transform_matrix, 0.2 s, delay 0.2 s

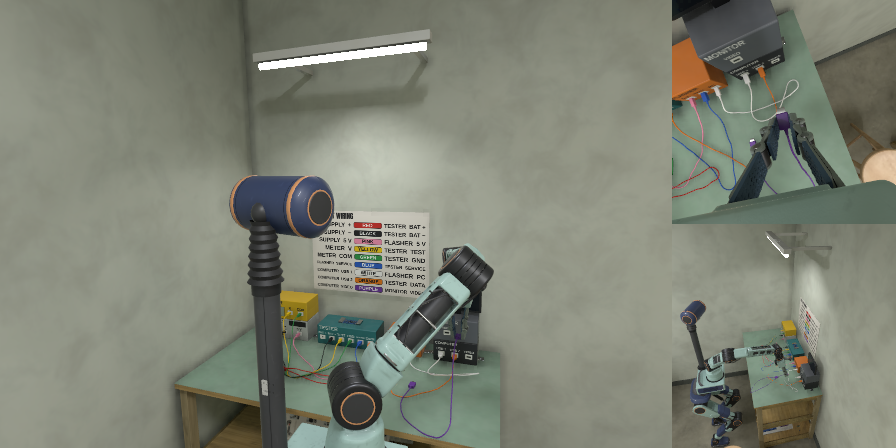R 606 -166 936, 28 -2 -96, -12 -99 -1, 19. Base. Camera -753 -282 1510, 92 37 -15, 37 -93 -3
matrix: 0.954 -0.120 0.276 0.606 -0.117 -0.993 -0.025 -0.166 0.277 -0.009 -0.961 0.936; gripper: 0.019
base: 0.000 0.000 0.000

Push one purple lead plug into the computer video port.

matrix: 0.958 -0.030 0.286 0.676 -0.029 -1.000 -0.008 -0.184 0.286 -0.001 -0.958 0.841; gripper: 0.000
